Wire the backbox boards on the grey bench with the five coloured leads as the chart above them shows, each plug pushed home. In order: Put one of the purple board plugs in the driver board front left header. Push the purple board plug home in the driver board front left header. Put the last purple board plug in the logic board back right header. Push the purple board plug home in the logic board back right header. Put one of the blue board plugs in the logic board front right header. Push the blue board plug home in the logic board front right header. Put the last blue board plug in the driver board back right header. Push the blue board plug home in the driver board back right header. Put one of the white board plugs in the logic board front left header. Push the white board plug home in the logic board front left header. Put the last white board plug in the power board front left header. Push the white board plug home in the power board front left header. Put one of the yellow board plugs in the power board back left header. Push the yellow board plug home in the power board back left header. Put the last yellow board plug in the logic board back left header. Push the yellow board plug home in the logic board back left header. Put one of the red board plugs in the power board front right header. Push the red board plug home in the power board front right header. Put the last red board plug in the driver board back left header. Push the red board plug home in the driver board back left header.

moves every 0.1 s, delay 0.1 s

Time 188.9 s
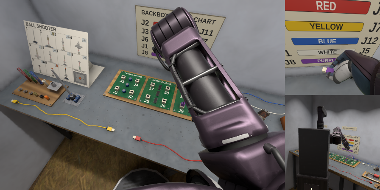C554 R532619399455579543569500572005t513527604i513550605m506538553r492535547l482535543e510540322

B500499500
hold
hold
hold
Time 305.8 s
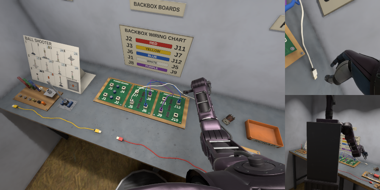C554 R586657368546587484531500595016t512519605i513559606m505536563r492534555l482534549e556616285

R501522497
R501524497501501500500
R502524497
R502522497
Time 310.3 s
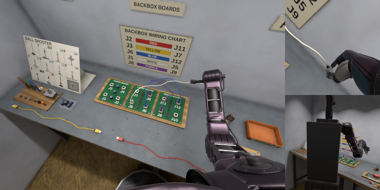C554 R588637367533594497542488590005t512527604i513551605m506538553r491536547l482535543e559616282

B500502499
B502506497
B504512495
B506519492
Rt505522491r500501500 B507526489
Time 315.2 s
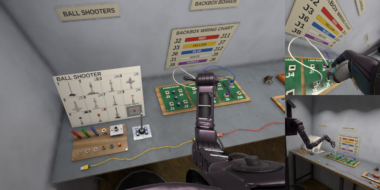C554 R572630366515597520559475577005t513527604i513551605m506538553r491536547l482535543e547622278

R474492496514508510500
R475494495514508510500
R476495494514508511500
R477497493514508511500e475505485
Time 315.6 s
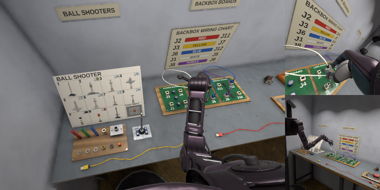C554 R561627365503592539572470563005t513527604i513551605m506538553r491536547l482535543e534626273

R478500493514508511500e481505482
R478502493514508511500e487505480
R478504492514509511500e489505478
R479506491514508510500e490504478
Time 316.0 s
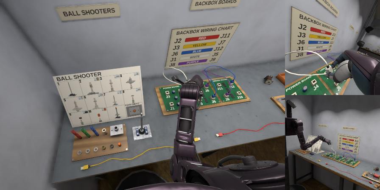C554 R552626363496582557583471548005t513527604i513551605m506538553r491536547l482535543e527628265

R480508491514508510500e489503477
R481511491514508511500e489502476
R482514491514508511500e489501477
R484521491514508511500e493502477
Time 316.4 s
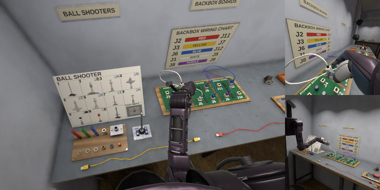C554 R546629361493571570590475535005t513527604i513551605m506538553r491536547l482535543e524629258

R486527491513508510500e498502479
R490530493510506508500e506501484
R493532495508504506500e512501490
R497531498506503504500e514501496
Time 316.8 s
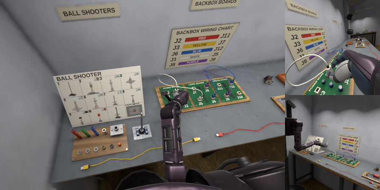C554 R540638358492556582596482522005t513527604i513551605m506538553r491536547l482535543e522629250

R499530499504503503500e514501500
R499528500503502503500e514501502
R499528499503502503500e514501504
R499526499503502503500e514501505
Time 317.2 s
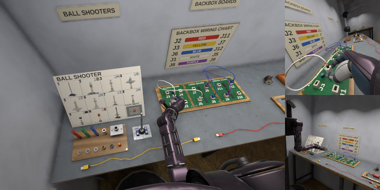C554 R540651358493550586597485517005t513527604i513551605m506538553r491536547l482535543e528630249

R500523499503502502500e513500506
R500515500e511499506
R499507500e509499504
hold
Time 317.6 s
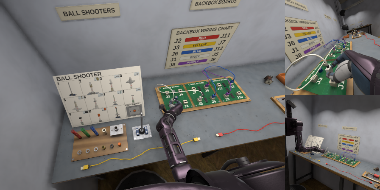C554 R540660358493546588598487514005t513527604i513551605m506538553r491536547l482535543e534630252

hold
hold
hold
R500502500501500499500
R500504500502499498500
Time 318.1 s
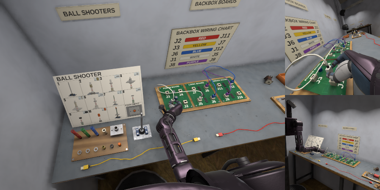C554 R540660358493547588598487515005t513527604i513551605m506538553r491536547l482535543e534630252

R499506501
R499506501
R499505500500500499500
R499504500
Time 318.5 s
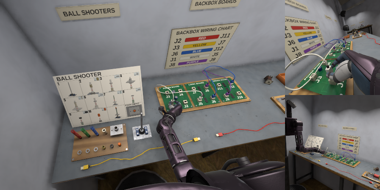C554 R540662358493545589598485515005t513527604i513551605m506538553r491536547l482535543e535630253

R499503500500499500500
R500503500500497500500
R500503499500499500500
R498503499500504500500t502521492
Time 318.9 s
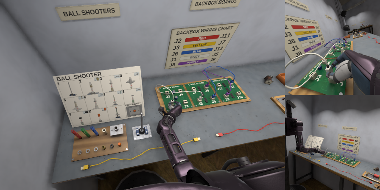C554 R540663358492545589597485517005t513527604i513551605m506538553r491536547l482535543e535630253

R497504499
R498504500499498500500
R499505500
R498506499499502500500
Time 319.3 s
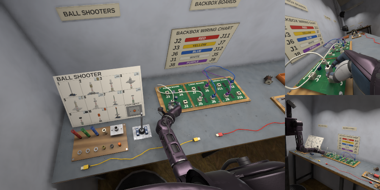C554 R540664358492545589597485516005t514527604i513551605m506538553r491536547l482535543e535630254

R497507499
R499499501500498500500t498520492i504477489
hold
hold
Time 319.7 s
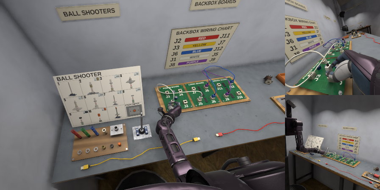C554 R540664358492545589597485516004t515528604i513551605m506538553r491536547l482535543e536630253

hold
hold
R499500500
hold
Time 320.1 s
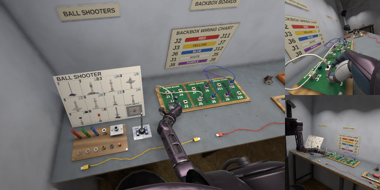C554 R540664358492545589597485517005t512527604i513550605m506538553r491536547l482535543e535630253

R499496500
R499491500
R499491500
Rt505521492i504478490
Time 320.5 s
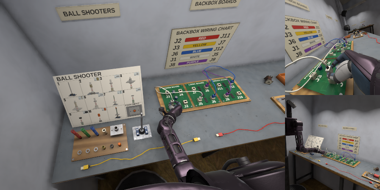C554 R540663358492545589597485517004t510527604i514550605m506538553r491536547l482535543e535630253

hold
hold
hold
hold
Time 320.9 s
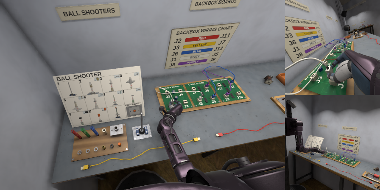C554 R540661358492545589597485517004t510527604i513550605m506538553r491536547l482535543e535630252

Rt506521492
R499500500
hold
hold
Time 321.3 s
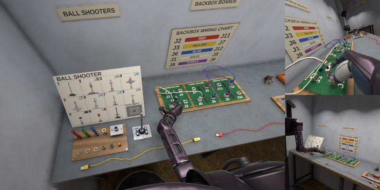C554 R540661358492545589597485517005t511527604i513550605m506538553r491536547l482535543e535630253

hold
hold
Rt506522492i504479491
hold
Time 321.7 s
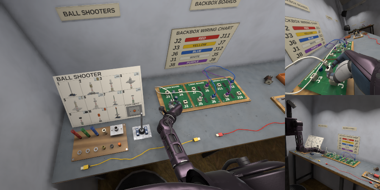C554 R540661358492545589597485517005t511527604i513550605m506538553r491536547l482535543e535630253

hold
hold
hold
hold
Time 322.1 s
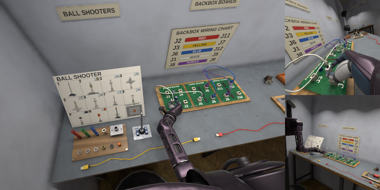C554 R540661358492545589597485517005t514526604i513550605m506538553r491536547l482535543e535630253

hold
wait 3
R500500500499501502500
R500500500498501503500
R500500500499501503500t502522492
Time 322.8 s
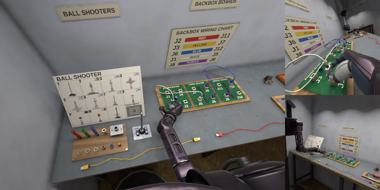C554 R540662358491546588598487516005t514526604i513550605m506538553r491536547l482535543e535630253

R500501499499500502500
R500503499
R500504500
R500504500
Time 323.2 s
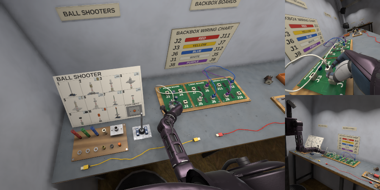C554 R540662358491547588598489516005t513526604i513550605m506538553r491536547l482535543e535630252

R499503500500499500500
R499503500500497500500
R499503500500498500500
R499503499500504500500
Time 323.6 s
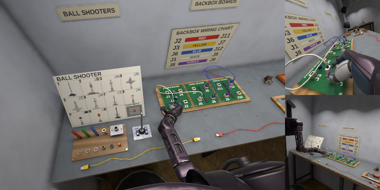C554 R540664358489546588598489518005t513526605i513550605m506538553r491536547l482535543e536630253

R498503499
R499503500500499500500
R500503500500496500500
R499504500500501500500
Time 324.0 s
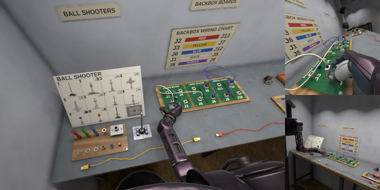C554 R540665358490546588598489517005t514526605i513550605m506538553r491536547l482535543e535630253

R498504500500504500500
R498505501500500500500
R499506500499496500500
R499507500499498500500t500521491
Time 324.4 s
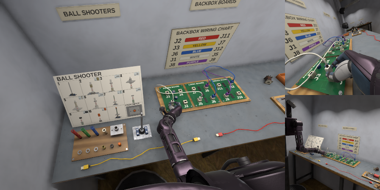C554 R540666358490546588598489517005t515527605i513550605m506538553r491536547l482535543e535630254

R498505500499501500500
R499500501500500500500
R499500501
R499501500500500500500
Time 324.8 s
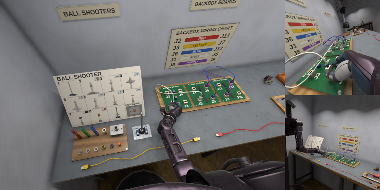C554 R540666358490546588598489517005t514527604i513550605m506538553r491536547l482535543e535630254

hold
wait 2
R499500500
Rt499521492i504478490
hold
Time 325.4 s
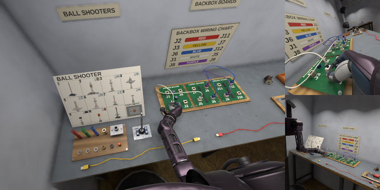C554 R540665358490546588598489516005t514527604i513550605m506538553r491536547l482535543e535630253

hold
hold
R499500500
hold
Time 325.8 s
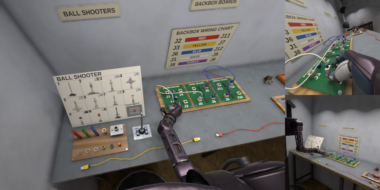C554 R540665358490546588598489516005t513526604i514550605m506538553r491536547l482535543e535630253

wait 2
Rt501515495i502485494
Rt500503499i500496499
Rt500498500i500501500
Rt500497500i500504500
Rt500496500i500506500m500500501r500500501l500500501
Rt499496500i499506500m500499504r500498503l500498502
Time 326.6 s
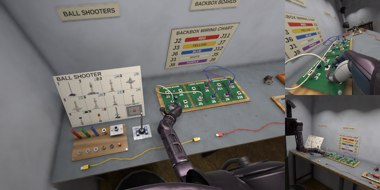C554 R540666358490546588598489516009t513524604i514552605m506538553r491536547l482535543e535630253

Rt500498500i499503500m500500505r500497504l501497503
Rm500500505r500500504l500499503
R499498500m500500505r500500503l500500502
R498493500500500501500m500500502l500500501
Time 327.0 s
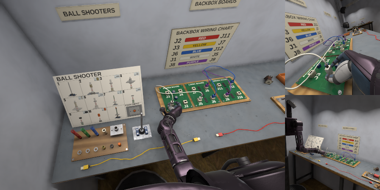C554 R540666358490546588598489516014t513521604i513558605m506537559r491535552l482533546e535630253

R498488500499500503500m500500502r500500502l500500501
R499484500498500505500l500500501
R499484500499500506500r500500502l501500501
R499490500m500500501l501500501
